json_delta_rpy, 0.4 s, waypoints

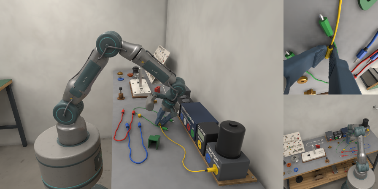R 500 40 15, -34 19 -92, -94 -16 31, 12. Base. Camera 425 -893 586, -2 92 -40, 100 2 0

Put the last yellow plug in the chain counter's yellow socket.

{"arm": {"position": {"x": 0.5, "y": 0.6, "z": -0.2}, "rotation": {"roll": -0.2, "pitch": 0.1, "yaw": -0.5}, "grip": 0.25}, "base": {"forward": 0.1, "left": -0.2, "turn_left": 0.0}}
